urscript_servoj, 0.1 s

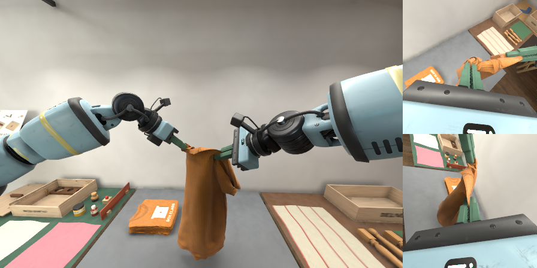R joints 164 21 -144 105 10 9 -96, 532 -30 505, 56 67 -50, 75 -15 64, 3. L joints 120 36 -78 87 -80 66 6, 573 95 520, 47 -57 -67, -76 -65 2, 3. Torso joints 499. Base. Head 3 14. Camera 132 5 674, 97 5 -24, 5 -100 0
servoj([2.8647, 0.3634, -2.5125, 1.8333, 0.1793, 0.1538, -1.6814]) # right
rq_move(249) # right
servoj([2.0891, 0.6364, -1.3530, 1.5199, -1.3971, 1.1438, 0.1090]) # left
rq_move(248) # left
set_torso([0.499])
set_base([0.000, 0.000, 0.0000])
set_head([0.0539, 0.2445])

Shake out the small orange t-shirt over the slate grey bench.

servoj([2.8853, 0.3791, -2.5158, 1.7868, 0.1160, 0.2631, -1.7359]) # right
rq_move(255) # right
servoj([2.0603, 0.6462, -1.3340, 1.5263, -1.3650, 1.1362, 0.0321]) # left
rq_move(243) # left
set_base([0.000, 0.000, -0.0001])
set_head([0.0533, 0.2465])
